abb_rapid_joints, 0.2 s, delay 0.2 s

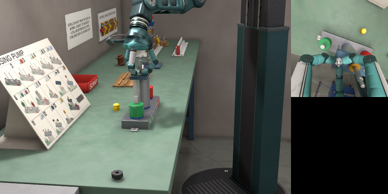R joints -26 32 63 17 -59 151, 553 259 157, 1 -2 -100, -64 -77 1, 16, tips 0 -18 136, 13 7 137, -14 8 136. Torso joints 837. Base. Camera 964 1491 477, -32 -90 -29, -94 34 -3
MoveAbsJ [-26.1,32.0,62.9,16.8,-58.7,151.3], vmax, fine, tool0;
g_MoveTo 15.7;
Set_thumb [0.0,-17.6,136.2];
Set_index [12.7,7.3,137.0];
Set_middle [-14.0,8.1,136.4];
Set_torso [837.3];
Set_base [0.0,0.0,0.0];

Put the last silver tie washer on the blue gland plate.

MoveAbsJ [-26.1,31.9,63.0,16.8,-58.7,151.3], vmax, fine, tool0;
g_MoveTo 15.8;
Set_thumb [0.0,-18.6,136.2];
Set_index [13.7,7.3,137.0];
Set_middle [-15.0,8.1,136.5];
